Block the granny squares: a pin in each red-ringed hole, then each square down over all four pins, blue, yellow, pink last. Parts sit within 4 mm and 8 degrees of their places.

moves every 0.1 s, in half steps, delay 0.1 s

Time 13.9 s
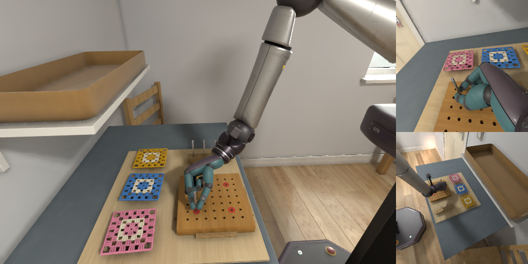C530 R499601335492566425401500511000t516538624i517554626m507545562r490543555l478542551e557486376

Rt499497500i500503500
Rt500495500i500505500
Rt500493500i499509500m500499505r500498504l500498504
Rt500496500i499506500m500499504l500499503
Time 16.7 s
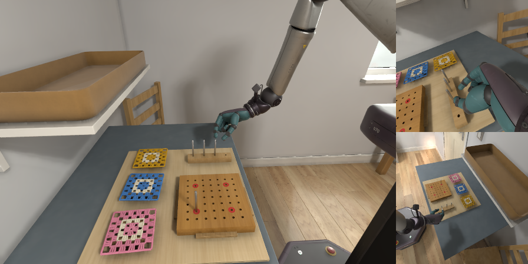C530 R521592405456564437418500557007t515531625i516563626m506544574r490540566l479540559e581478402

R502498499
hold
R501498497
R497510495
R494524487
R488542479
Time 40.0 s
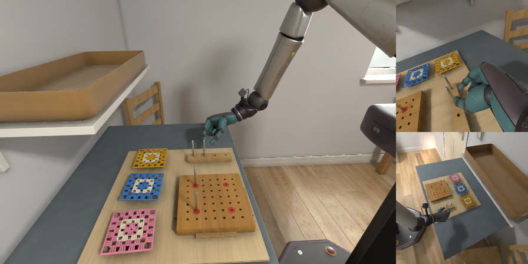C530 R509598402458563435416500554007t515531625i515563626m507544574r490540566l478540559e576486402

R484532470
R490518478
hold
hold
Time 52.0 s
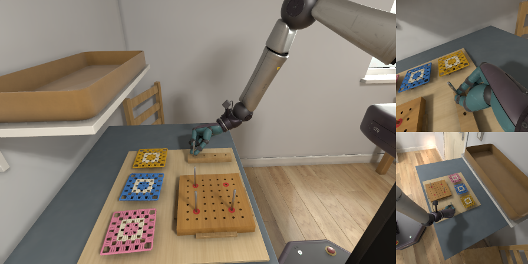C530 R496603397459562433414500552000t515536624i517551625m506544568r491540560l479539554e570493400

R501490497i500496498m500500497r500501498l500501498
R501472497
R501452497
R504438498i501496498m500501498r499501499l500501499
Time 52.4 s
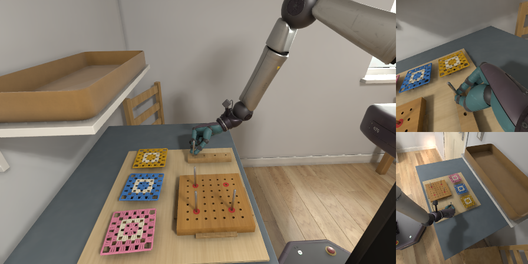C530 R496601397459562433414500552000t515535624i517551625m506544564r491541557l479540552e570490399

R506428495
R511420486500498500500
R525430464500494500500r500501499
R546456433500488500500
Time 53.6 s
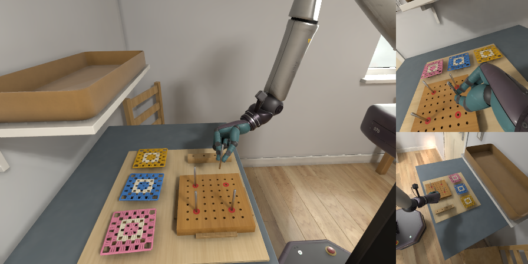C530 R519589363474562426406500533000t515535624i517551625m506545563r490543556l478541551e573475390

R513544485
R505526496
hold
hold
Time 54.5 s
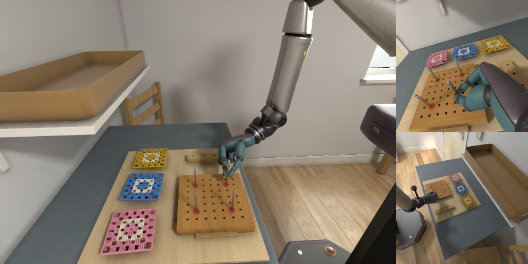C530 R521597360476562425405500530000t516536625i517551625m506545563r490543556l478541551e570481392

R501506502
R501506502
R502504499
hold
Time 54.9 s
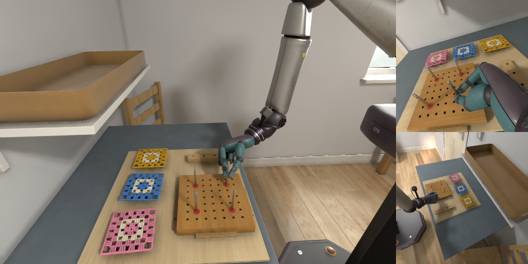C530 R521598360476562425405500530000t516536625i517551625m506545563r490543556l478541551e570482393

hold
hold
hold
R502506499
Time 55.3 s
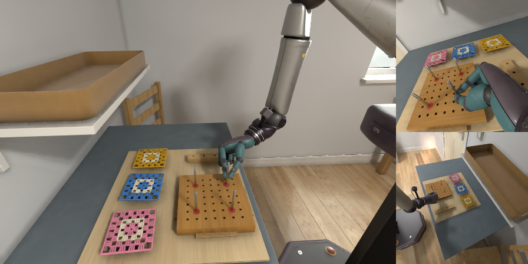C530 R521598360476562425405500531000t516536625i517551625m506545563r490543556l478541551e570482393

R500512500
R501516502
R499514503
R501510502
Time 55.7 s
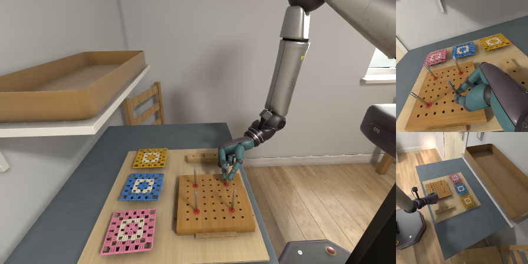C530 R521600360476562425405500530000t516536625i517551625m506545563r490543556l478541551e569484393

R501508502t501508498i500498499
Rt500503499i500499500
R502502499t500499500i500501501
R502500499t500497500i500503501
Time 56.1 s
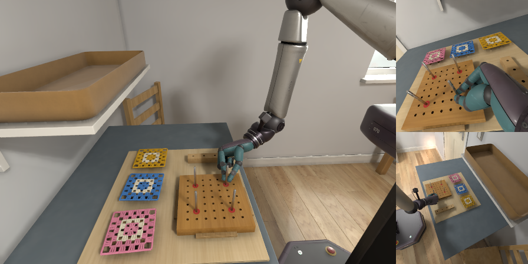C530 R521602361476562425405500530000t516535625i517552626m506545563r490543556l478541551e569485394

Rt500495500i499505501
Rt500491500i498515500m500499505r500498503l500500503
Rt500495500i499511500m500499506r500497504l500499503
Rt499501500i499507499m500499508r500498506l501498506
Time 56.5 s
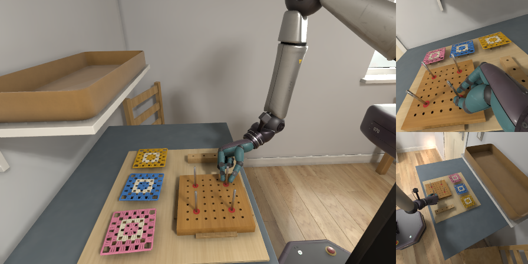C530 R521602361476562425405500530011t515527625i516562626m506544567r490541559l478541553e568486394

Ri500501499m500500504r500499503
R503492503m500501503r500500502l500500503
R506480513t500502500m500500502r500500502l500500502
R508458523m500500502l500500502
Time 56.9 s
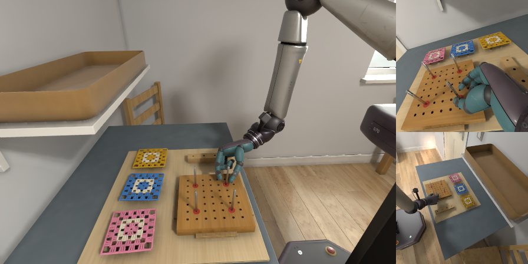C530 R521601361476562425405500530008t515530625i516563625m506544571r490540562l478540558e569484394

R511434528m500500502r500500502
R512416532m500500502r500500502
R515412537r500500502
R515422542
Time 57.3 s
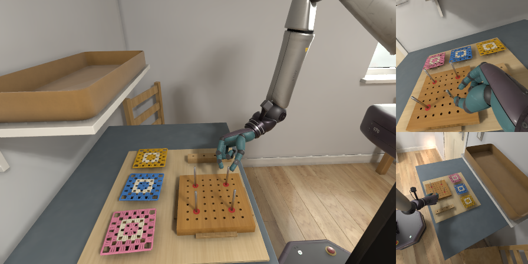C530 R523588367476562425405500531007t515531625i516563625m506544574r490540565l478539559e576473392

R515442542
R513464534
R508482518
R503492507
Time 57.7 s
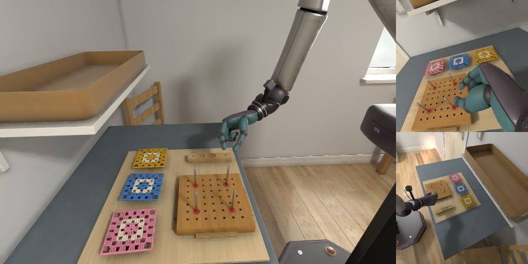C530 R525581372476562425405500531007t515531625i516563625m506544574r490540566l479539559e581467390

hold
hold
hold
Rt500499500i499502500
Rt500485502i499519501m499503511r500500503l500499501
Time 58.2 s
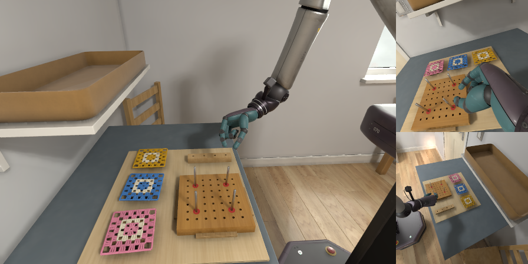C530 R525580373476562425405500531009t515530625i515565625m506544575r490540566l479539559e581467390

Rt499462499i501543495m498522532r498507526l501499514
Rt499446489i501555485m497561538r496540547l498516538
Rt499451482i502546481m499574522r497576538l493558540
Rt499469483i503525486m500563499r499575513l488581512
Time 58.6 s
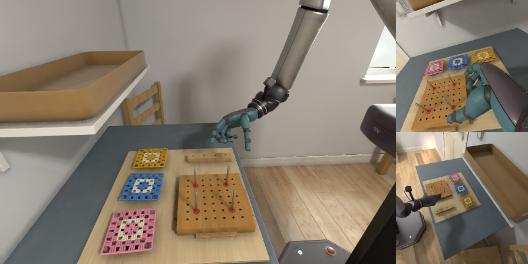C530 R525580373476562425405500530096t514473614i517625611m503610615r487595617l474575606e581467390

Rt501486489i505510494m501532492l493566485
Ri504503498r501517493l498531479
Rr500511494l501509490
R497498497502500499500t501506506i500488509m500489509r500500502l502495505
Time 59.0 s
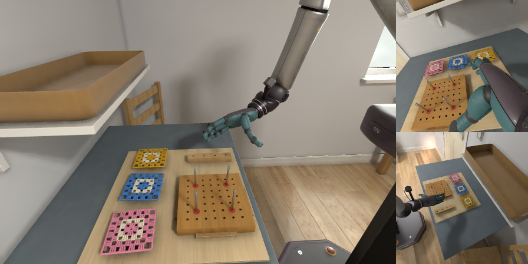C530 R525580373476562425405500530096t515464607i521630607m504630609r488626607l470622587e581467390

R483498492508498498500t500509508i500494505m500495504r500498503l501498502
R464496488517496499500t500504502i500497501m500499500r500495505l501497503
R442496480525492497500t500502501i500496503m500495503r500495504l501498502
R427496474533490496500t500501501i500496503m500496504r500495504
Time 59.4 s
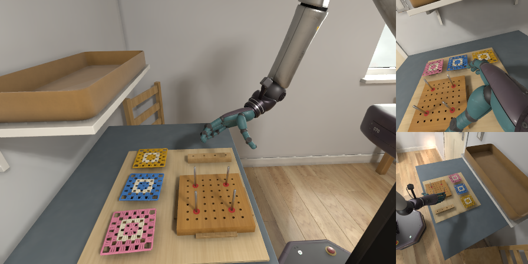C530 R518581371479569431404498528096t515471612i521621614m504622615r488621613l472616593e579465386

R413496470538488496500i500497503m500496504
R408496468542488496500t500502501i500498502m500498502
R405496467542488496500t500503501
R403496467544488495500t500501500i500499500
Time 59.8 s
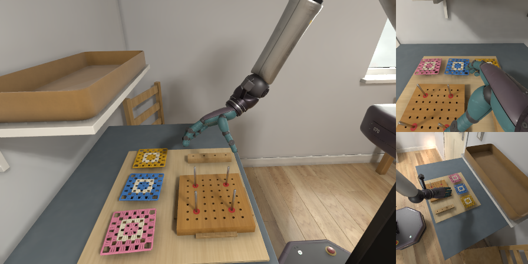C530 R504581367485583446402496520096t515474614i521619616m504619618r488619614l472616593e574462375

R403498466544488495500t500504502i500496501m500498500
R403498466544488495500t500501501i500499500m500499500
R404500465542488496500i500501500
R405498467542488496500m500501500
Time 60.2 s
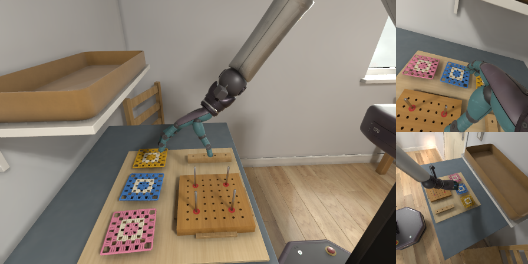C530 R487582362492594468401495512096t515476616i521617617m504618618r488619615l472616593e568463364

R405498467542488496500
R403506467543490498500
R399520467543490498500
R407540470537490498500
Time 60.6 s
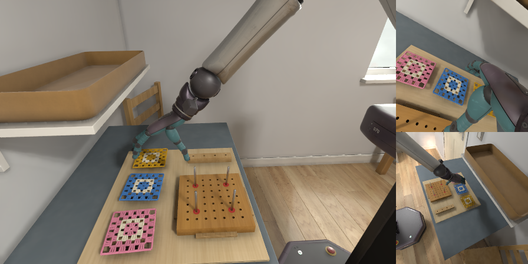C530 R468584357496600495400496503096t515475616i521618616m504619618r488619615l472616593e559470347

R425560475525492497500
R448572487515496500500
R470568496
R483550501
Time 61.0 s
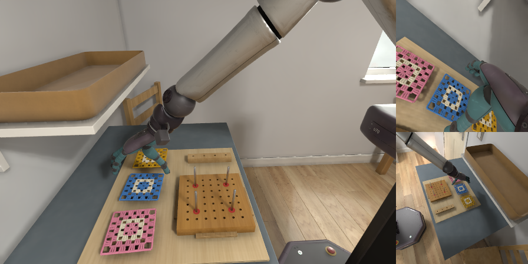C530 R459594355497600504400497500096t515475616i521618616m504619618r488619615l472616593e551484336

hold
hold
hold
R503500501
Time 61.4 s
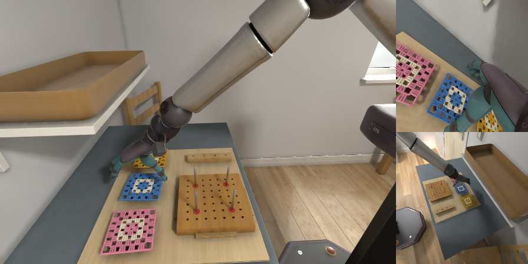C530 R458598355497600504400497500096t515475616i521618616m504619618r488619615l472616593e550487337

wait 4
R503500503
hold
hold
hold
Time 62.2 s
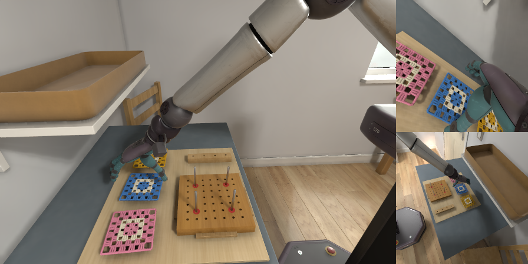C530 R458598355497600504400497500096t515475616i521618616m504619618r488619615l472616593e550487337

R502514504
R500530504498502501500
R501548506
R501554506
R501548506500502500500e485540507
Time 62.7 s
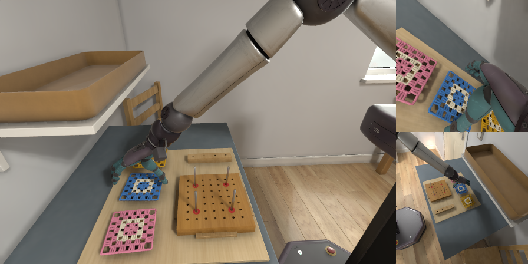C530 R458603356497600503400497501096t515475616i521618616m504619618r488619615l472616593e548492341

R502536504e489532501
R501520502e494520496
Re496510502
hold
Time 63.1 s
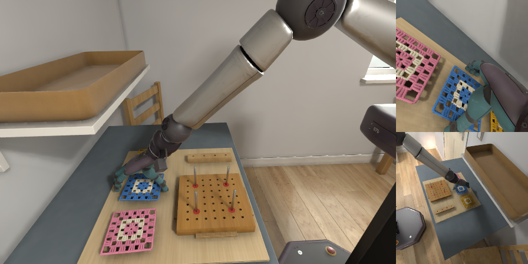C530 R458610356497600503400497502096t515475616i521618616m504619618r488619615l472616593e547495341

R503498501t500502501i500495503m500495503r500494504l500495504
Rt500505503
Ri500496503m500495503r500494504l500495504
Ri500496503m500496503r500494503l500495504
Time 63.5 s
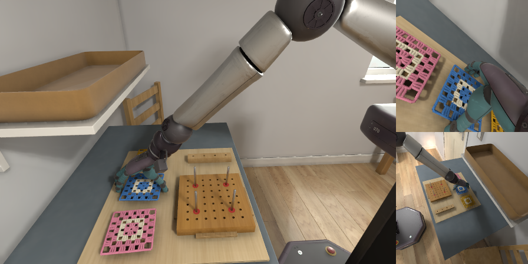C530 R458610356497600503400497502096t515479618i521614619m504614621r488613618l472611597e547495342

Rt500502501i500496503m500496503r500493503l500495504
Rt500502501i500494503m500495503r500494502l500495503
Rt500502501i500493503m500494502r500495501l500494504
Rt500501501i500494503m500494502r500496501l500496502
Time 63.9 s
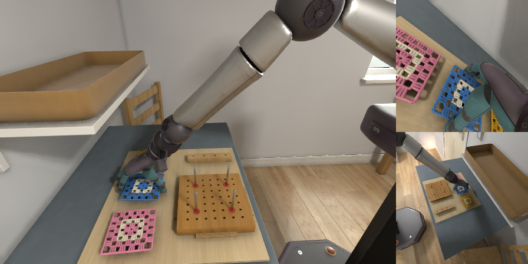C530 R458610356497600503400497502096t515481619i521609622m504609624r488607621l472605602e547495342

Rt500499500i501500500m500495501r500502500l500498501
Rm500494501
Rt500503501i500498501m499500500r500499500l500499501
Rt500509503i499496502r500499500
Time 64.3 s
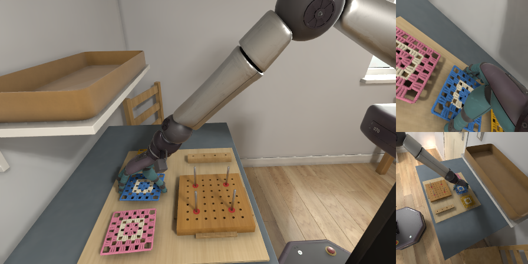C530 R458610356497600503400497502096t516480619i521609623m504604625r488607621l472602603e547495342

hold
Rt499506502i500494502m501498500r500498501
hold
Rr500499500
Rt499504501m500497501r500498501
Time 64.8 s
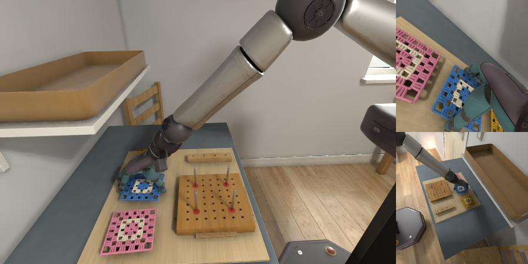C530 R458609356497600503400497502096t516483621i521609623m504606625r488607621l472601604e547495341

hold
Rr500499500
R503492501
R503476501
R503454501
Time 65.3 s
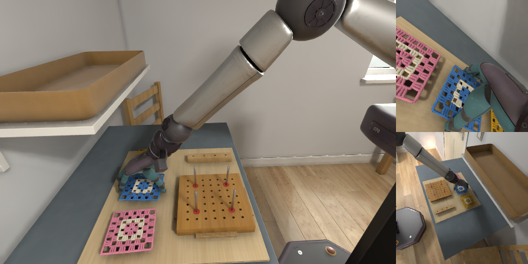C530 R458609356497600503400497501096t515483620i521609623m504606626r488607621l472601604e547494341

R503432501
R504410500
R512394497
R532396492
